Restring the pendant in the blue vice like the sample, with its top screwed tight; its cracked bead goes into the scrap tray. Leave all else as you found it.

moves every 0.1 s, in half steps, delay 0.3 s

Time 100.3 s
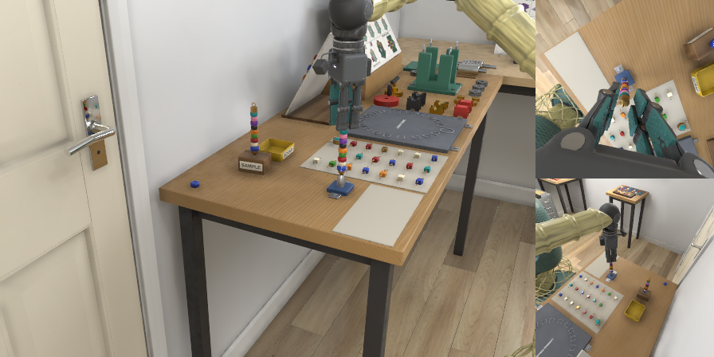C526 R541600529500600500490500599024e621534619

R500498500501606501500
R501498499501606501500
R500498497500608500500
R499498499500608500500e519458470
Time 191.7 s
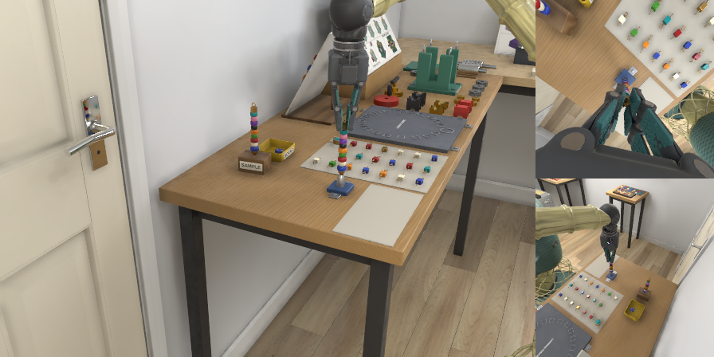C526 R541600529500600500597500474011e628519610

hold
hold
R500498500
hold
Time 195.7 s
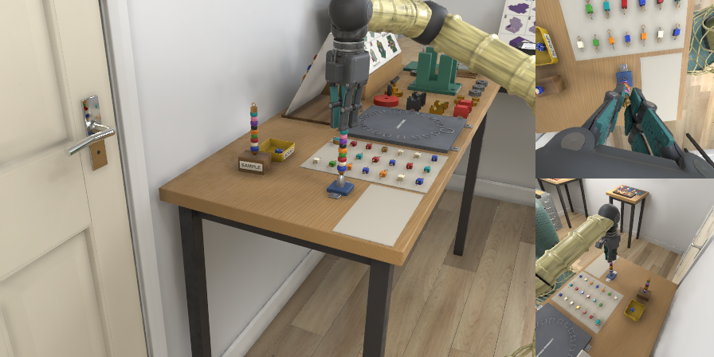C526 R541600529500600500568500427010e608566627

R500498500500528500500e499500499
R500498500500558500500
R500498500500578500500
R500498500500592500500
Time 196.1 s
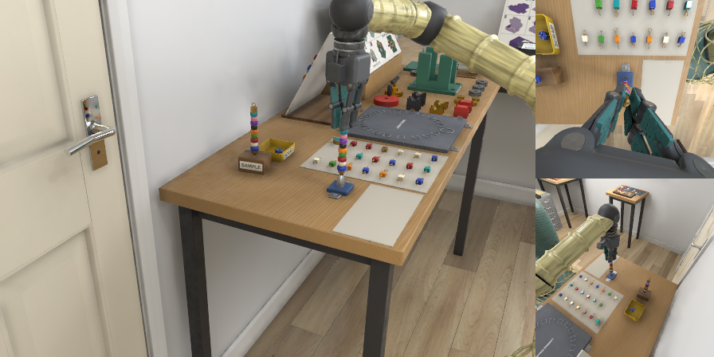C526 R541600529499600500565500424010e608566627

R500498500500600500500
R500498500500600500500e507484499
R500498500500600500500
R500498500500600500500
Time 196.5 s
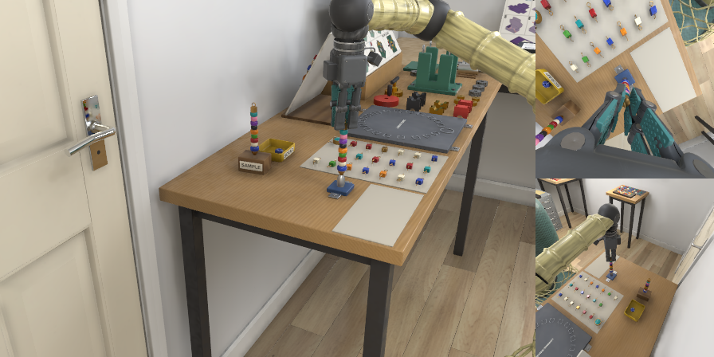C526 R541600529500600500503500400010e610562626

R500498500500580500500
R500498500500552500500
R500498500500538500500
R500498500500534500500
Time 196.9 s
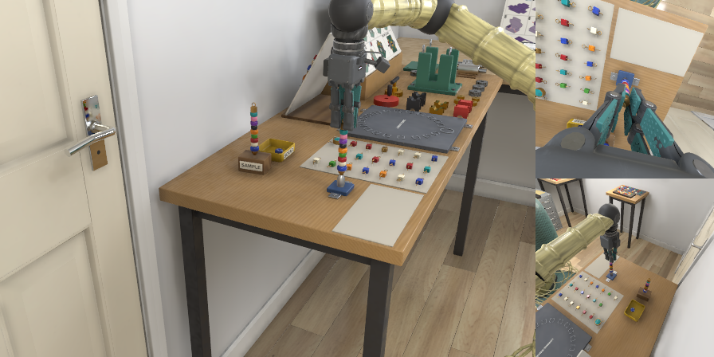C526 R541600529500600500438500422010e611558626

R500498500500534500500
R500498500499534501500
R500498500499548501500e504492499
R500498500500574500500
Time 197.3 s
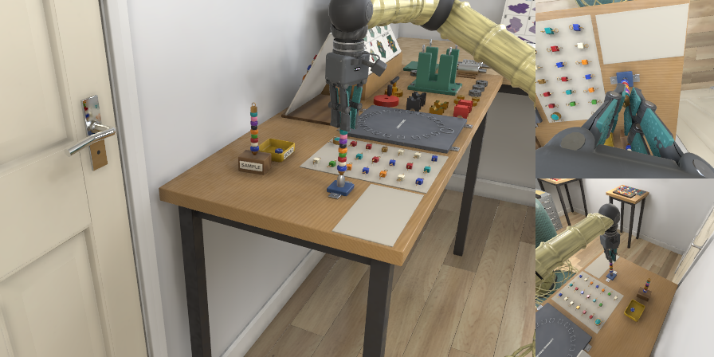C526 R541600529500600500418500442010e612555625

R500498500500594500500
R500498500500602500500e509478495
R500498500500606500500
R500498500500606500500
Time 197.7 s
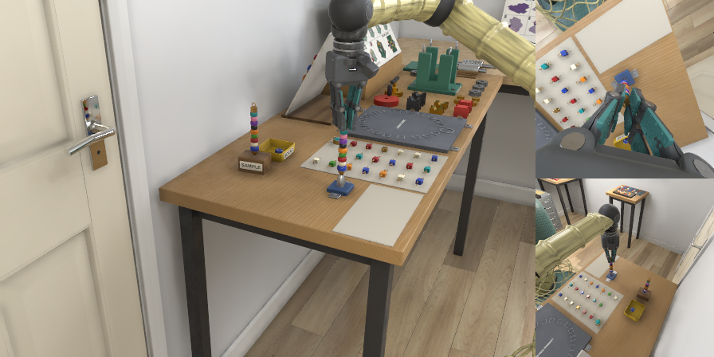C526 R541600529500600500400500492010e614552625

R500498500500592500500
R500498500500564500500
R500498500500542500500
R500498500500534500500e501496499
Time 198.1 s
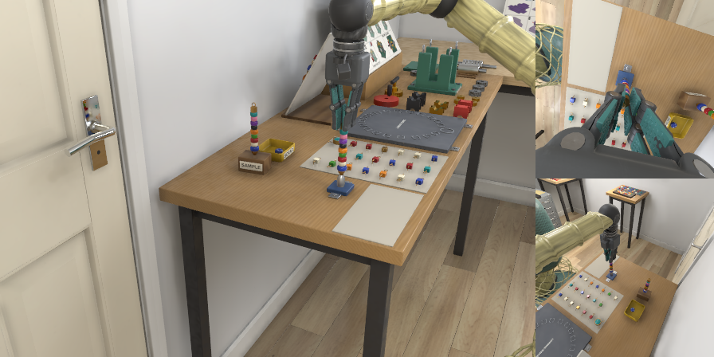C526 R541600529500600500423500564010e616546623

R500498500500534500500
R500498500500534500500
R500498500500544500500
R500498500500572500500
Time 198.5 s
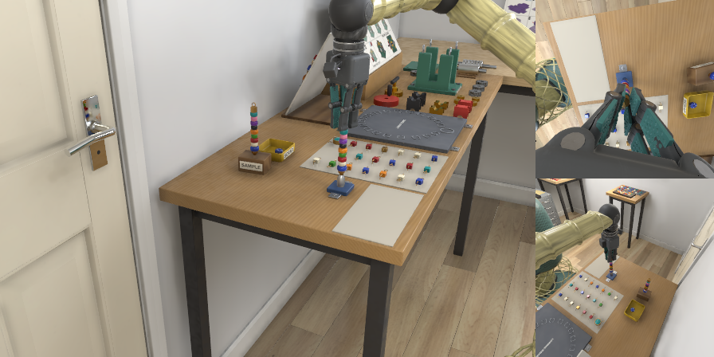C526 R541600529500600500445500584010e617544623

R500498500500596500500
R500498500500604500500e513470488
R500498500500604500500
R500498500500606500500
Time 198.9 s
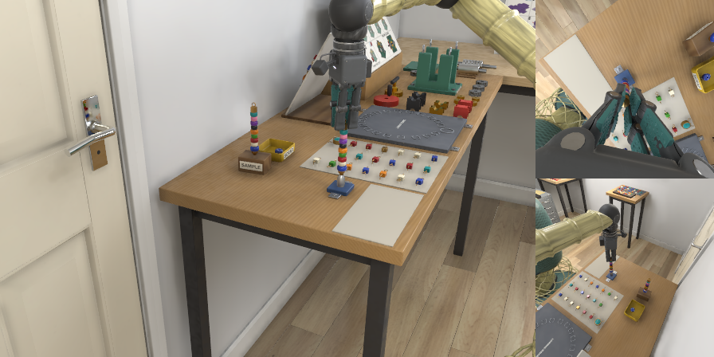C526 R541600529500600500495500600010e619539621

R500498500500606500500e515464484
R499498501500606500500
R499496501500606500500
R499496501501604501500e518460476
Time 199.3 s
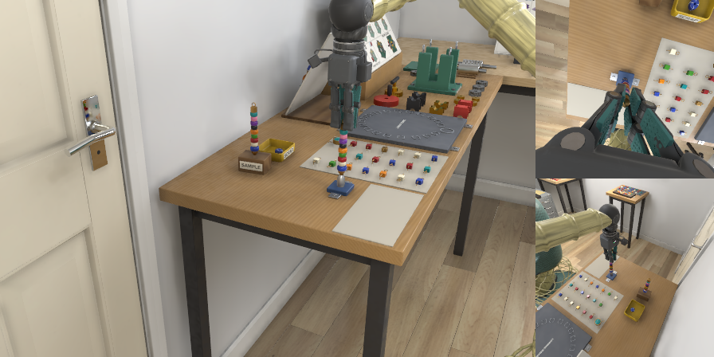C526 R541600529500600500569500573010e622532618

R499496501501594501500
R500496503500568500500
R499496501500544500500
R500496503501534499500
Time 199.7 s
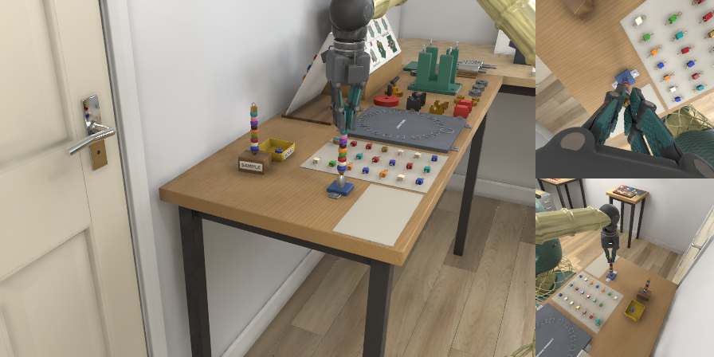C526 R541600529500600500600500504010e626524613

R499496501501534499500
R499496501500534500500
R499496501501534501515
R500496500501532501500e505486490
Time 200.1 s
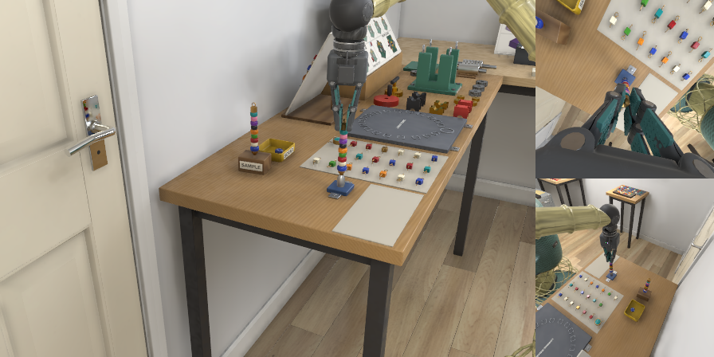C526 R541600529500600500596500473010e628520610

R501496499500526500500
R500500497500514500500
R500500497
hold
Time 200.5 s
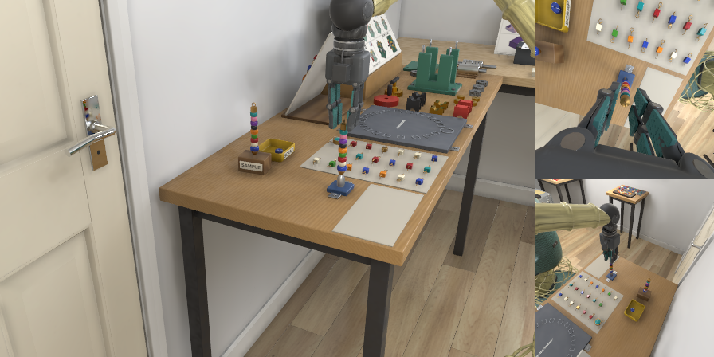C526 R541600529500600500587500451025e629517608

hold
hold
hold
R500500500500470500500
R500500500500438500500
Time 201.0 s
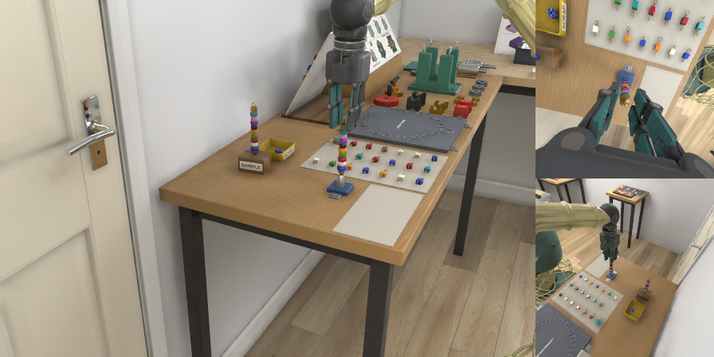C526 R541600529500600500586500449025e629516608

R500502500501416499500
R500500500501402499500e480546529
R500500497500394500500
R500500500500392500500
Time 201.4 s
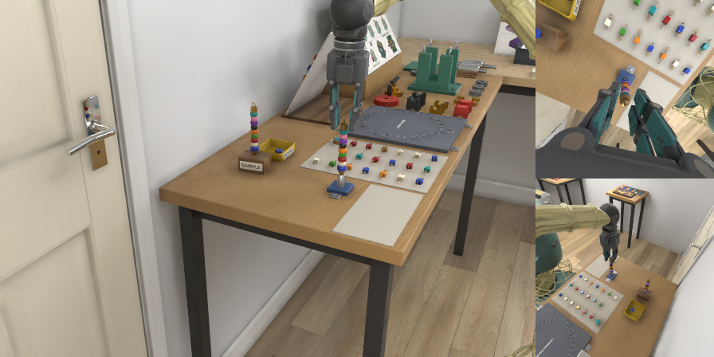C526 R541600529500600500599500488025e627521611

R500500500500392500500
R500500497500394500500
R500500497500394500500e480542520
R501500499501392499500
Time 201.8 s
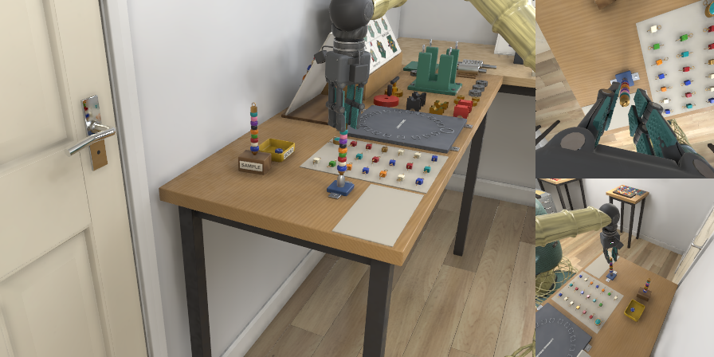C526 R541600529500600500577500564025e623531617

R500502500501394499500
R500500500500396500500
R500500500500396500500
R500500500500398500500e487534512
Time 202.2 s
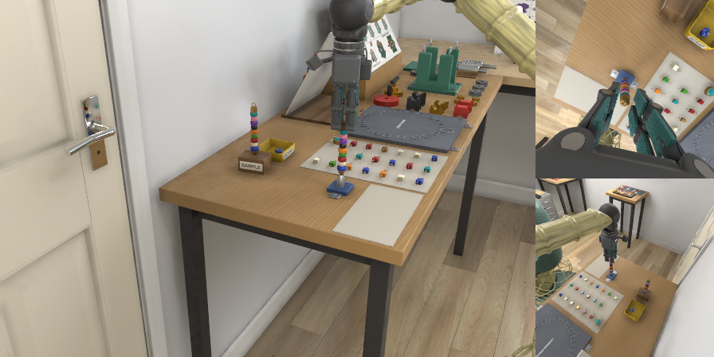C526 R541600529500600500505500600025e619539621

R500500497500398500500
R500500497500398500500
R501500499501398499500
R500500500501398499500e485530508
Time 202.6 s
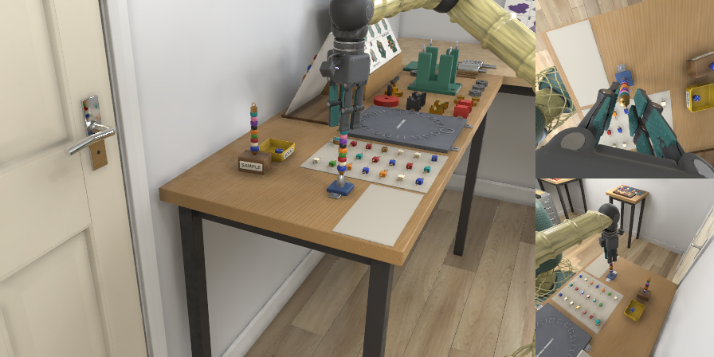C526 R541600529500600500433500574025e616546623

R499500499500398500500
R500500500500398500500
R501500499500396500500
R501500499501396499500
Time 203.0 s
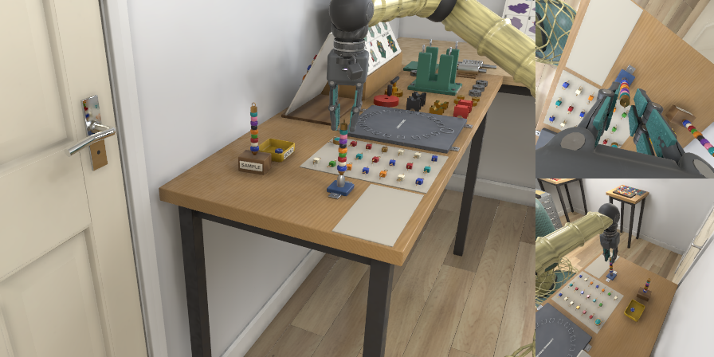C526 R541600529500600500400500505025e614552625

R500500500501398499500e487528503
R499500499500398500500
R499500499500398500500
R501500499500398500500
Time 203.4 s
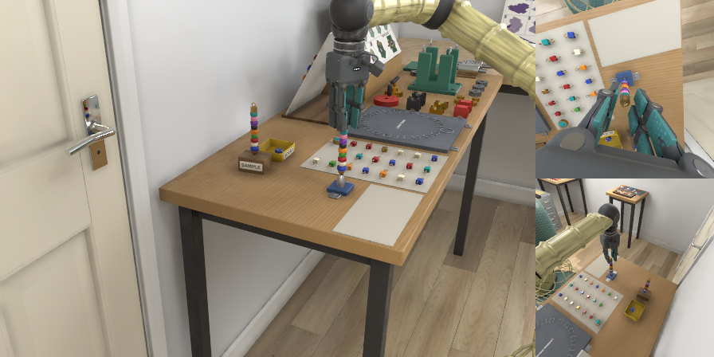C526 R541600529500600500427500432025e612557626

R501500499501398499500e489524502
R500500500501398499500
R499500499500398500500
R501500499500398500474
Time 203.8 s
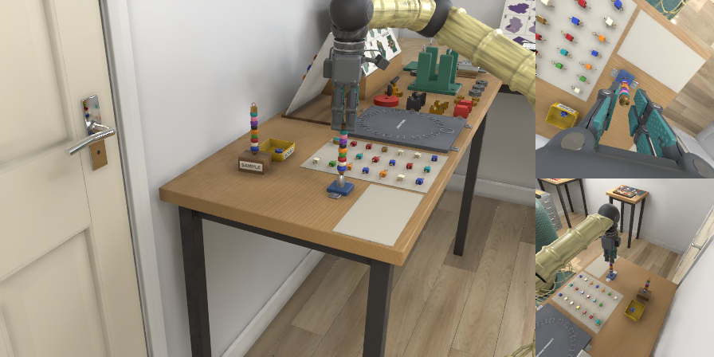C526 R541600529500600500496500400025e609562627

R501500499500420500500
R499500499500450500500e493518501
R500500500500476500500
R500500500500492500500
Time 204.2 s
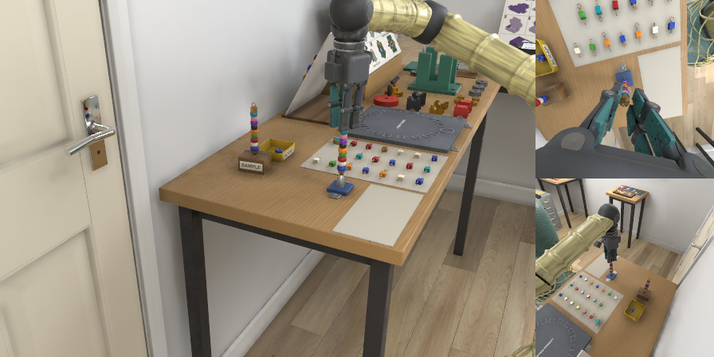C526 R541600529500600500563500422011e608566627

hold
hold
R500500500500528500500
R500500500500556500500
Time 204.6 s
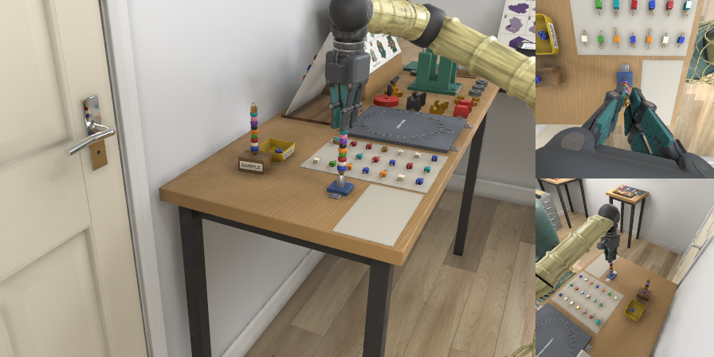C526 R541600529500600500571500430010e607568627

R500500500500580500500
R500500500500596500500
R500500500500602500500
R500500500500600500500e506484498
